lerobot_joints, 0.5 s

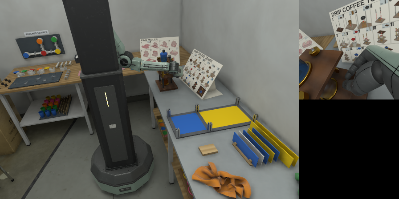R joints 108 20 66 53 -84 -10, 136 -527 159, 76 33 -56, 22 -94 -26, 0, tips 19 45 149, 22 68 150, 8 53 90, -13 48 80. Torso joints 782. Base. Camera -1328 -131 885, 83 -11 -54, -18 -98 -7
{"j1.pos": 108.0, "j2.pos": 19.8, "j3.pos": 66.0, "j4.pos": 53.3, "j5.pos": -84.1, "j6.pos": -9.9, "grip.pos": 0, "thumb_x.pos": 19.3, "thumb_y.pos": 44.7, "thumb_z.pos": 148.7, "index_x.pos": 22.0, "index_y.pos": 68.0, "index_z.pos": 149.8, "middle_x.pos": 7.7, "middle_y.pos": 52.6, "middle_z.pos": 89.6, "ring_x.pos": -13.3, "ring_y.pos": 48.5, "ring_z.pos": 79.9, "t1.pos": 781.5, "forward.pos": 0.0, "left.pos": 0.0, "turn_left.pos": 0.0}

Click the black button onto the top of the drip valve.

{"j1.pos": 105.4, "j2.pos": 16.6, "j3.pos": 70.7, "j4.pos": 53.3, "j5.pos": -83.0, "j6.pos": -7.1, "grip.pos": 0, "thumb_x.pos": 19.2, "thumb_y.pos": 44.7, "thumb_z.pos": 148.7, "index_x.pos": 21.9, "index_y.pos": 68.2, "index_z.pos": 149.7, "middle_x.pos": 7.7, "middle_y.pos": 52.6, "middle_z.pos": 89.7, "ring_x.pos": -13.3, "ring_y.pos": 48.5, "ring_z.pos": 80.0, "t1.pos": 781.5, "forward.pos": 0.1, "left.pos": 0.0, "turn_left.pos": 0.0}
